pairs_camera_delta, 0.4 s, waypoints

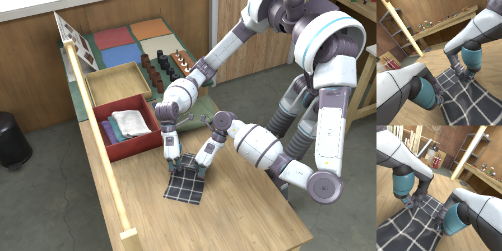R -44 182 1471, 16 75 64, -10 66 -74, 0, tips 21 46 154, 28 63 155, 6 64 153. L 56 196 1450, -10 69 71, 48 -59 65, 0, tips 20 -50 153, 28 -67 156, 6 -64 152. Base. Camera 1221, -4 -71 -71

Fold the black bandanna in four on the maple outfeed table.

R: position x=-4 y=-38 z=-29 rotation rx=-3.8 ry=+0.8 rz=+3.1 thumb thumb_x=+4 thumb_y=+29 thumb_z=-12 index index_x=+1 index_y=-20 index_z=-9 middle middle_x=+1 middle_y=-5 middle_z=-3 | L: position x=-3 y=-34 z=-32 rotation rx=-3.8 ry=+1.2 rz=+2.9 thumb thumb_x=+4 thumb_y=-24 thumb_z=-10 index index_x=+2 index_y=+21 index_z=-9 middle middle_x=+0 middle_y=+2 middle_z=-1 | base forward=+0 left=+0 turn_left=+0.0
